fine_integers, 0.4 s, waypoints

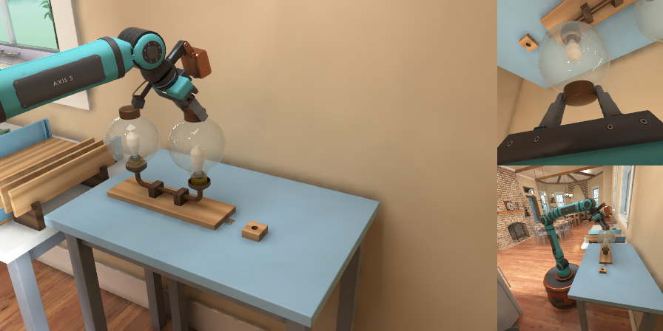R 587 252 298, 54 26 -80, -44 90 0, 55. Base. Camera 362 -842 698, 28 85 -44, 95 -32 -1
58727,25218,29793,-5602,24490,1886,5502,0,0,0

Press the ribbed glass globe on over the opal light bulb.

58646,25182,29100,-5598,24469,1889,4453,6,-5,0
